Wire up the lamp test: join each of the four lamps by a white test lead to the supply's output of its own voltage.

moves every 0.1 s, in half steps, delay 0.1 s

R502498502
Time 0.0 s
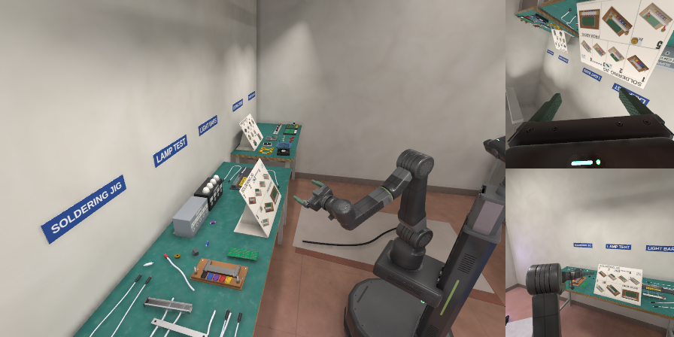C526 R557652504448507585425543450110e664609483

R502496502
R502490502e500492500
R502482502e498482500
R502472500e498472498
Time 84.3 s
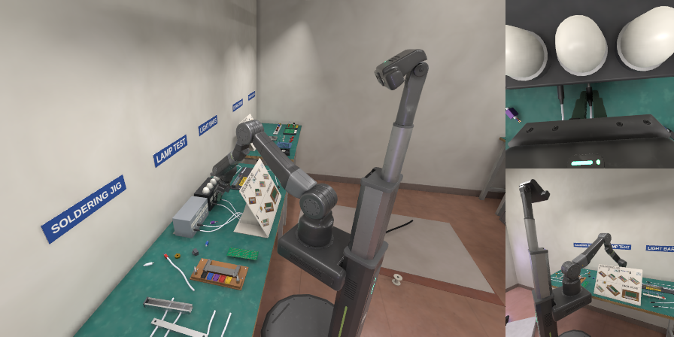C526 R443716582468594508523500597011e495588527

R478496505
R478498505
R479498507
hold
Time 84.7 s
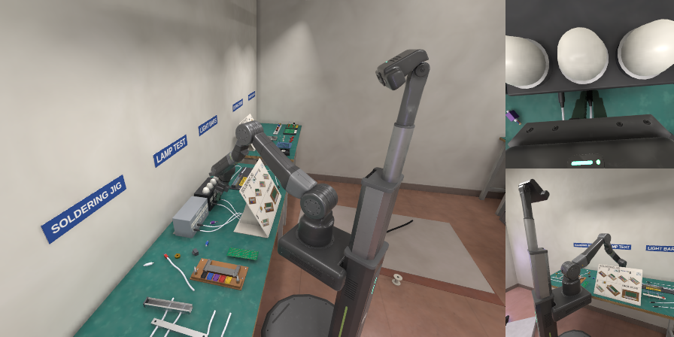C526 R441715582468595508523500597011e494589527

R484498504
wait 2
R492498503
R498498500
R502498500
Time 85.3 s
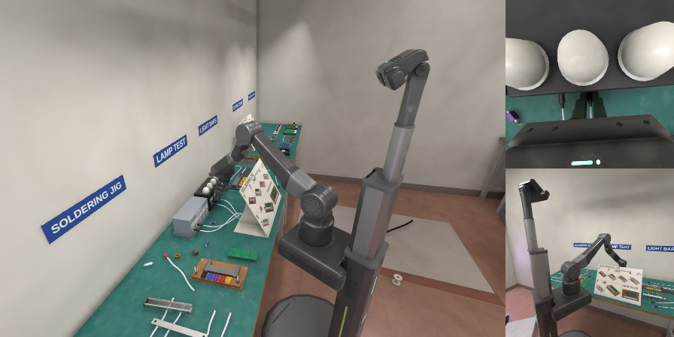C526 R441715582468594508523500597011e494589527

R504498500
R504498498
R504498498
hold
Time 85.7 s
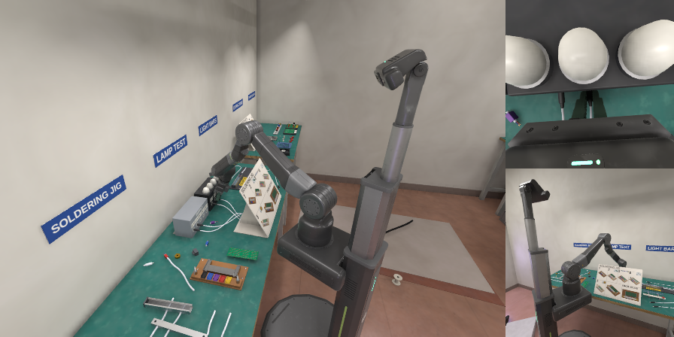C526 R441716582467594509523499597011e494589527

hold
hold
R502498498
hold
R502500498500500500515
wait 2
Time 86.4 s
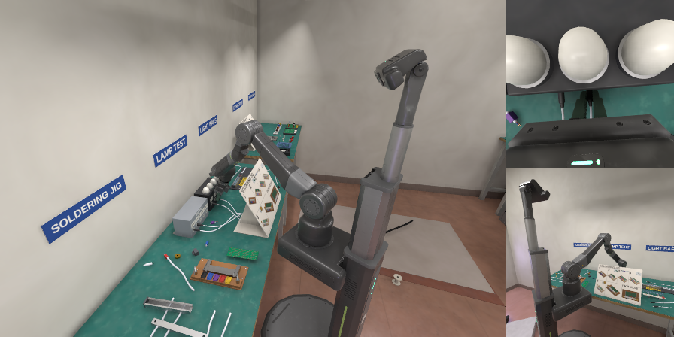C526 R441716582467594509523499597011e494589527

hold
R502494500
R504482500
R508466497
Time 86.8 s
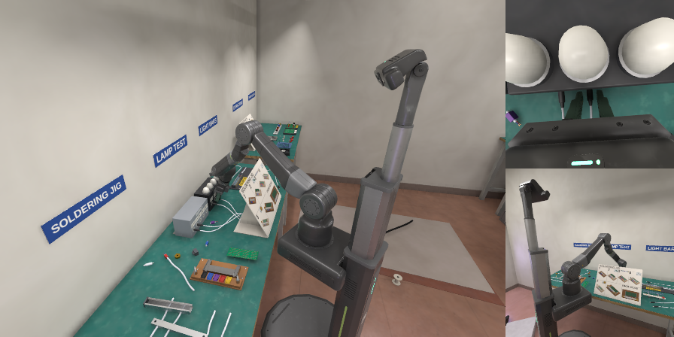C526 R441715582467594509523499597026e494589527

R510446497
R514434496500500500503
R517422494
R521412493
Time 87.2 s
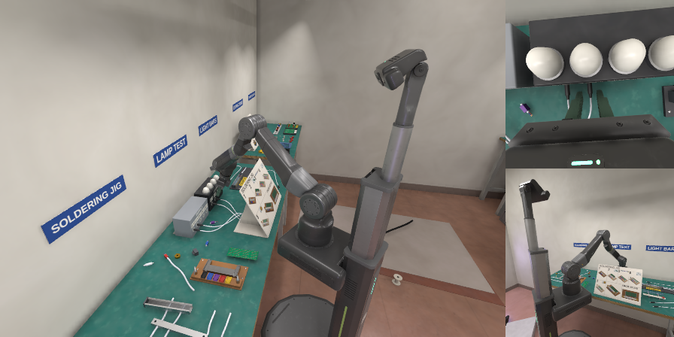C526 R444703581467594509524499597026e498581524

R525402493
R526396495
R525402493
R521412493
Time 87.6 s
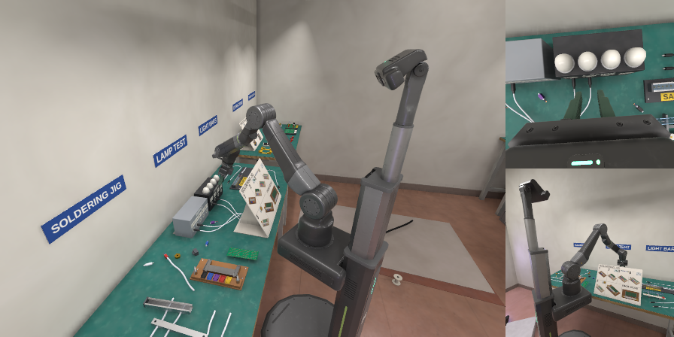C526 R448682580467594509523499597029e507568518

R518432496
R514450496
R510468497
R506478497
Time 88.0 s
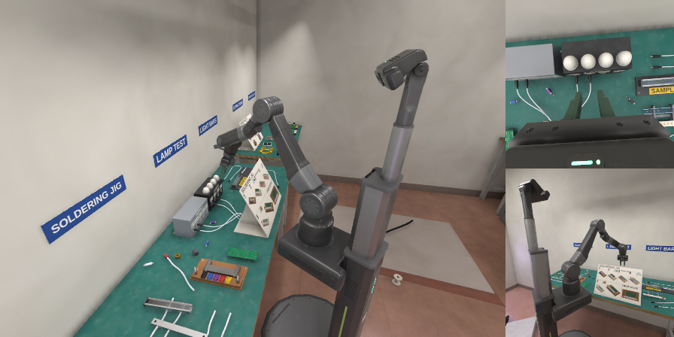C526 R452669579467594509523499597029e514560512

R504488498
hold
R502496500
hold
hold
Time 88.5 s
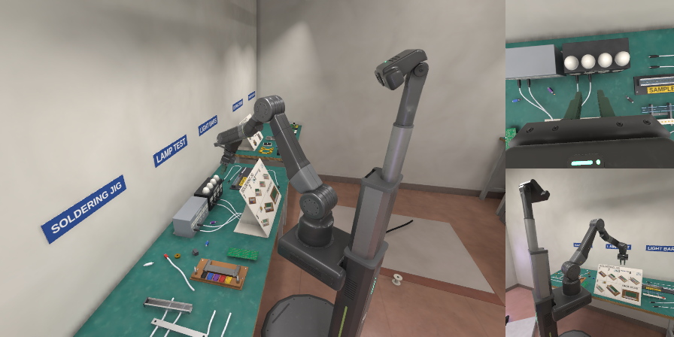C526 R452667579467594509523499597029e515558511

hold
B501497500
B504490500
B508480500
B513470500
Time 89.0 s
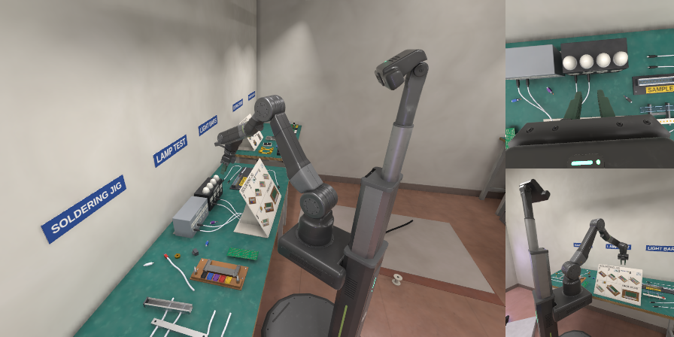C526 R453667581467594509523499597029e516558513

B517460500
B520452500
B522446500
B524442500
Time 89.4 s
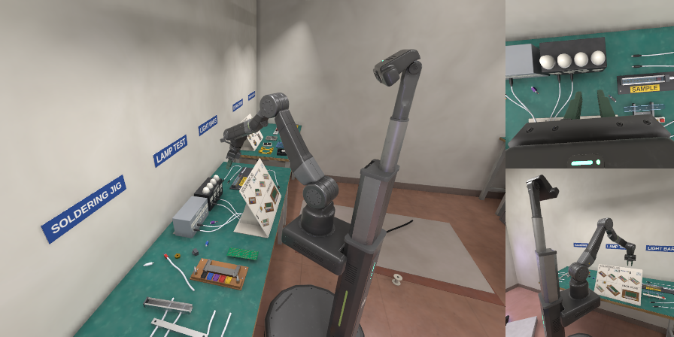C526 R460667600467594509523499597029e522558529

R502498498 B526439500
B526438500
B525439500
B524443500
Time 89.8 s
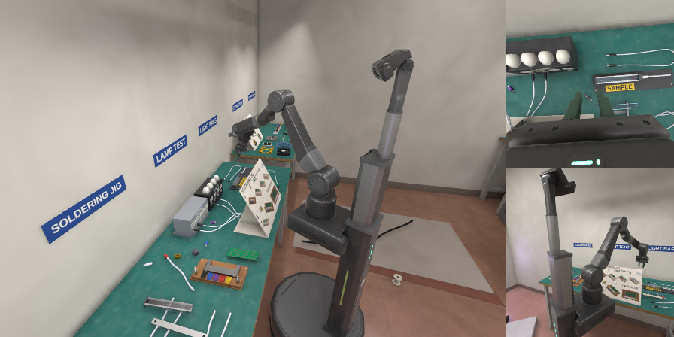C526 R470667627467594509523499597029e532558556

B522448500
B519454500
B516462500
B512471500
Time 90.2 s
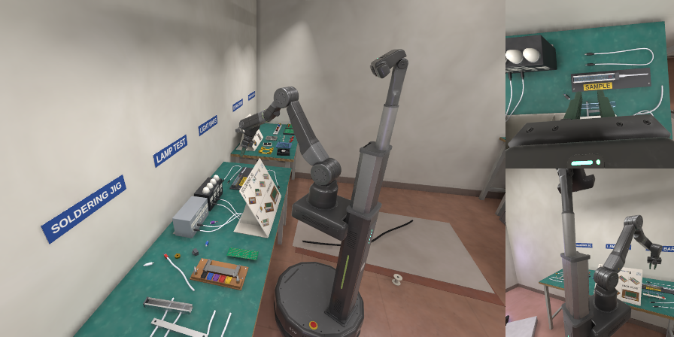C526 R479667649467594508523499597029e541558579

B508482500
B503492500
hold
hold
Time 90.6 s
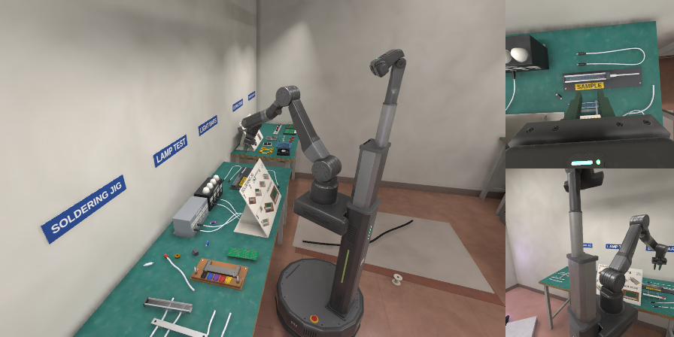C526 R481667656467594508523499597029e545558588

hold
hold
hold
hold
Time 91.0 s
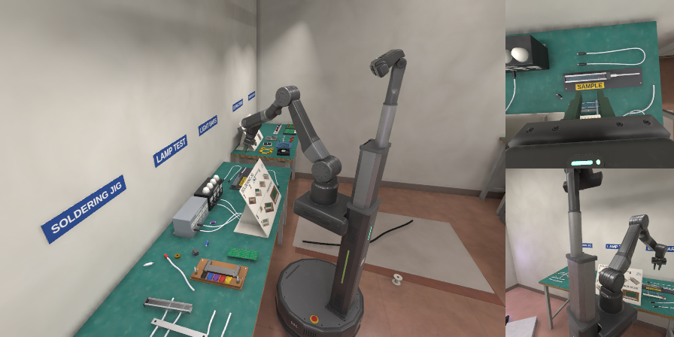C526 R481667655467594509523499597029e544558587

hold
R496508499500490498500
R488520498501480496500
R478532499503468494500
R473542497503458492500
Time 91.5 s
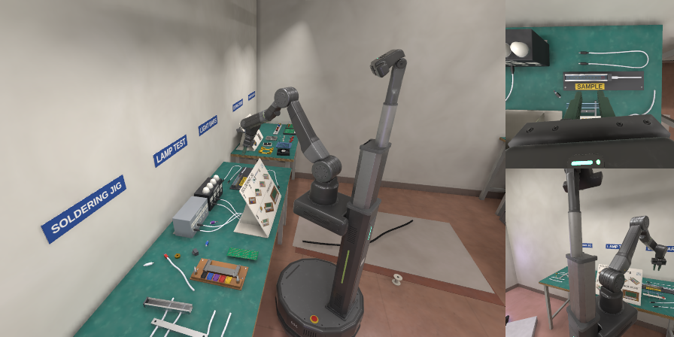C526 R479670655468595506513498599029e543560589

R468552498501450492500
R462558499501442492500
R459560497501438492500
R461560497501438494500
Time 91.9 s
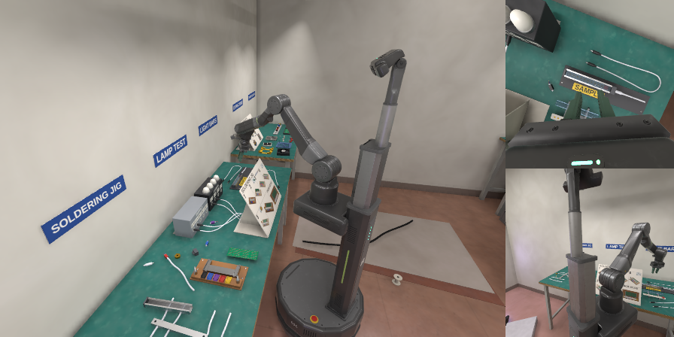C526 R472682655474597495474498597029e534570595

R461560497500438496500
R462560499498438498500
R460560499496438500500
R461560497494440503500
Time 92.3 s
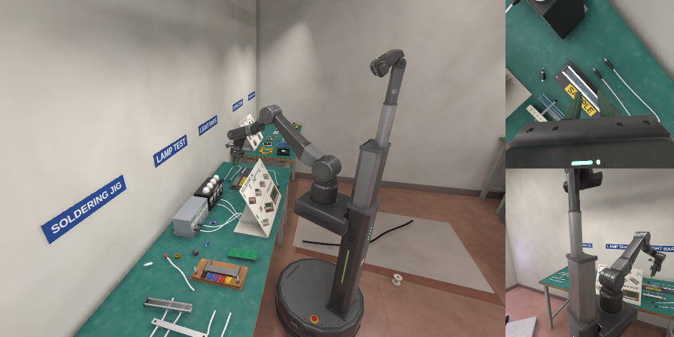C526 R463695655482597484433500575029e524586601

R465554496494444503500
R469548498495450505500
R476538499497460504500
R482528498497470504500
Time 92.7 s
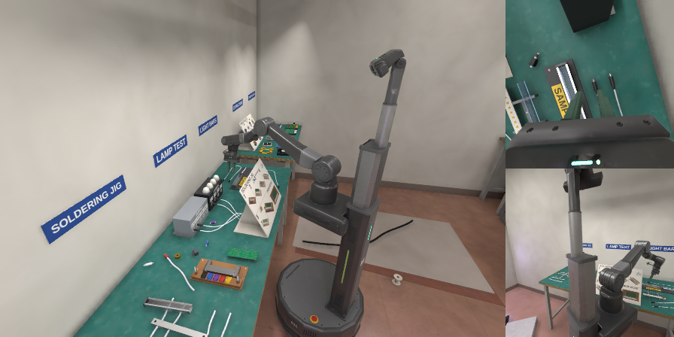C526 R455707655489596474410501543029e516605606

R488516500496482502500
R494510499498490502500
R498504500500494502500
R500500500
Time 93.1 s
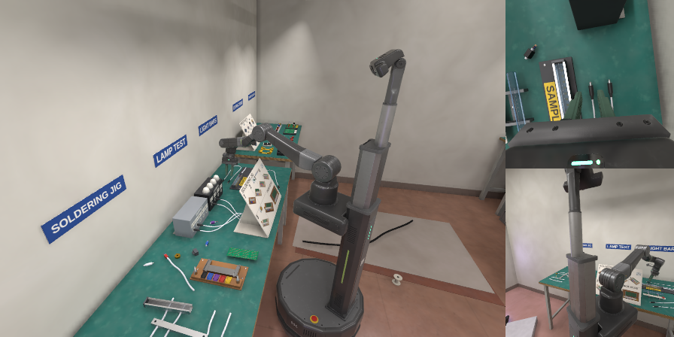C526 R453710654491595471405500530029e513614607

R502500500500498500500
hold
hold
hold
R500512498
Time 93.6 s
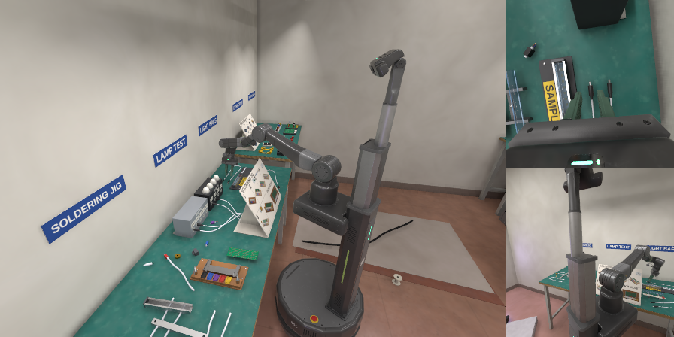C526 R453711655491595471404500529029e513615607

R500528498500498500500
R498540498
R498542498500498500500
R500538498500498500500
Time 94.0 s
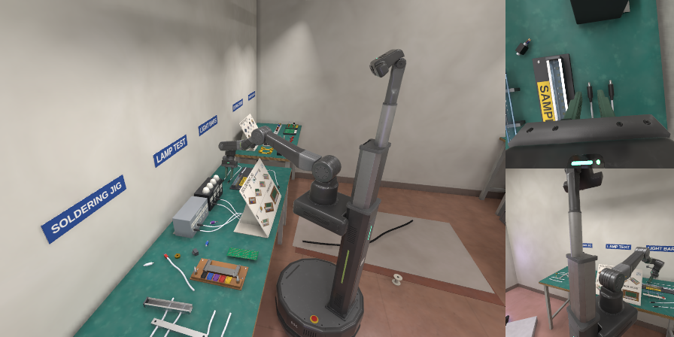C526 R452717655491595470404500528029e512619608

R500528500
R502520500
R502512500
R502506500
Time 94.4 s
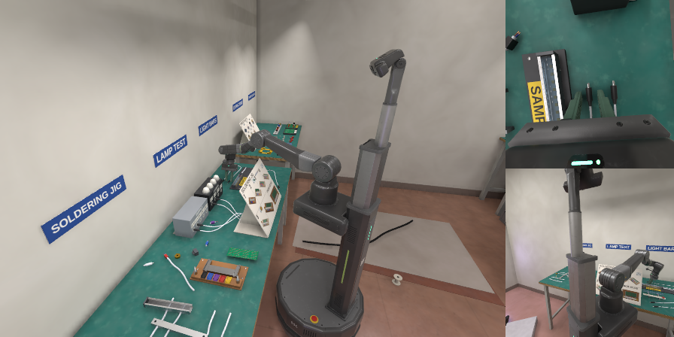C526 R452723655492595470404500527029e511625608

R502504498
hold
hold
R502500498500500500471
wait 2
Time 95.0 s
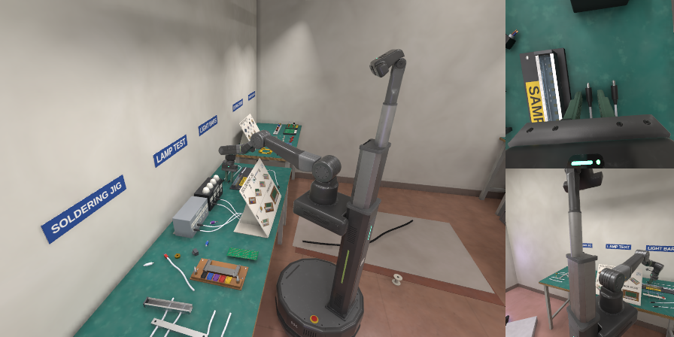C526 R452724655492595470404500527029e511625609

hold
hold
hold
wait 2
R502482498
